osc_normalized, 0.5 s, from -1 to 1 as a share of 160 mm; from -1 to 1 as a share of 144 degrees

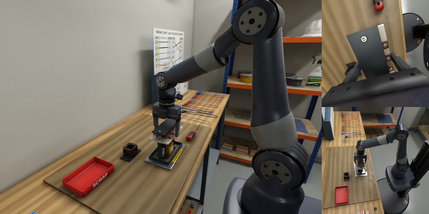R 444 -118 130, 0 0 -100, -100 4 0, 88. Base. Camera 194 477 489, 39 -85 -36, -91 -42 -1

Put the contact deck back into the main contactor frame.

[0.005, 0.003, -0.052, 0.000, 0.000, 0.000, -0.41, 0.000, 0.000, 0.000]
